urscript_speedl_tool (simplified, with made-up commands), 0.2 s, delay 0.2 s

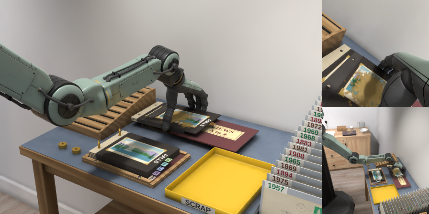R 53 630 1328, 0 100 2, 56 -2 83, 115, tips 21 -27 140, 27 138 142, 6 138 143, -16 138 139. Base. Camera 666, -1 41 91, 100 2 0

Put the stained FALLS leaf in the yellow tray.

speedl(in_tool([0.000, 0.000, -0.025, 0.00, 0.00, 0.00]), a=5)
rq_move(0)
set_thumb([0.000, 0.000, 0.000])
set_index([0.000, 0.000, 0.000])
set_middle([0.000, 0.000, 0.000])
set_ring([0.000, 0.000, 0.000])
set_base([0.000, 0.000, 0.00])
